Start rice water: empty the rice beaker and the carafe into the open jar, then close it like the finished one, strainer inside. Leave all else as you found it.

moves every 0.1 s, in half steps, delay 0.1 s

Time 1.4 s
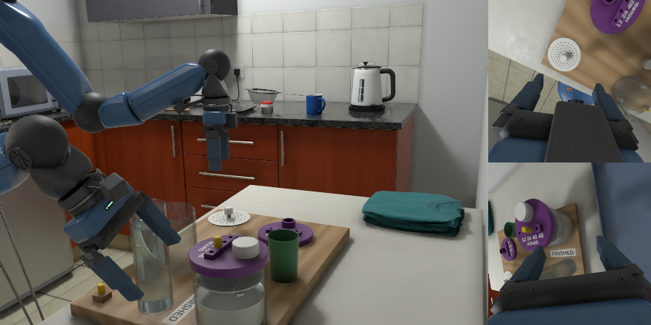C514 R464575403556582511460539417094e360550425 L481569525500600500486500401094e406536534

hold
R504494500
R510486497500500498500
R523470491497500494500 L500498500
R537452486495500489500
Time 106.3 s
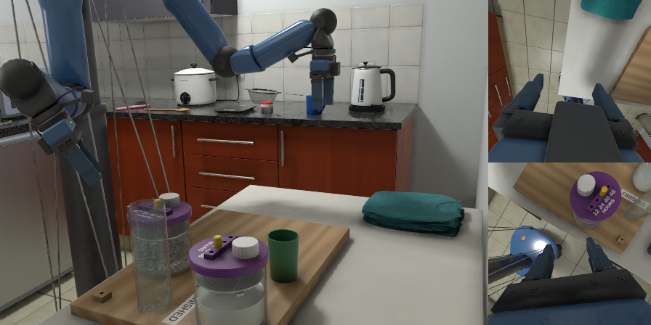C514 R421562480548587512525500403059e389529551 L554545588500600500455500411094e485512620

hold
hold
hold
hold
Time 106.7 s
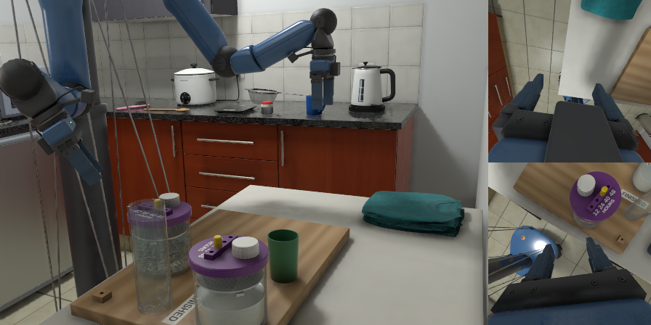C514 R421562480548587512525500403059e389529551 L554545588500600500455500411094e485512620

hold
hold
hold
hold
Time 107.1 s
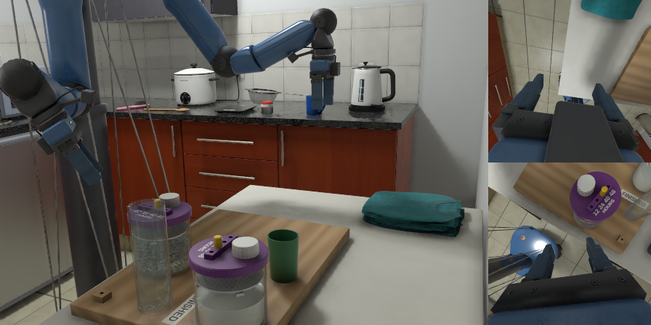C514 R421562480548587512525500403059e389529551 L554545588500600500455500411094e485512620

done
